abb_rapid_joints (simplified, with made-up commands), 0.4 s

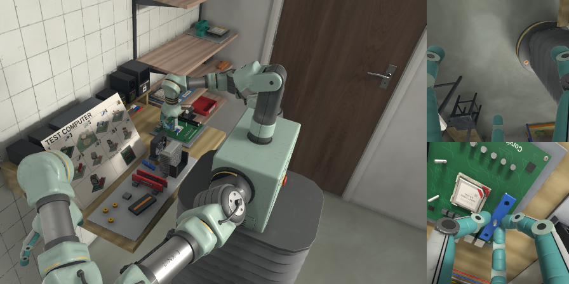R joints 76 60 -87 87 -131 98 92, 510 -433 61, 2 -7 -100, 6 100 -7, 12, tips 0 -19 147, 10 7 144, -8 7 145. L joints 135 81 -110 119 -125 139 -86, 329 427 307, -1 0 -100, 30 -95 0, 142, tips 0 82 147, 71 -41 147, -71 -41 147. Torso joints 370. Base. Camera -89 765 1011, 24 -76 -60, -92 -38 12
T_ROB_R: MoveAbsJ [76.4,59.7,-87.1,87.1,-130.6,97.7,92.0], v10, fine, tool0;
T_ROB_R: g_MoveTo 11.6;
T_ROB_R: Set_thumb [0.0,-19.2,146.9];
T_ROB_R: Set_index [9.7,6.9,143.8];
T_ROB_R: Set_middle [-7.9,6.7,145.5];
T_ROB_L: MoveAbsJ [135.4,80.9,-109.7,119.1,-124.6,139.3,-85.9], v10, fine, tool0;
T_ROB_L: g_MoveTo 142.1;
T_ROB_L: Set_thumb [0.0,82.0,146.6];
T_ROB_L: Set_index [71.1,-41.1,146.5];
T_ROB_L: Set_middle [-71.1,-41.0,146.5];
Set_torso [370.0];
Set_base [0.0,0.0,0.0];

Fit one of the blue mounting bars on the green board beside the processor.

T_ROB_R: MoveAbsJ [74.6,59.4,-86.8,86.7,-131.0,95.6,93.1], v30, fine, tool0;
T_ROB_R: g_MoveTo 0.0;
T_ROB_R: Set_thumb [0.0,-8.3,141.9];
T_ROB_R: Set_index [7.5,2.9,141.7];
T_ROB_R: Set_middle [-2.6,-3.9,140.4];
Set_base [0.2,0.1,0.0];
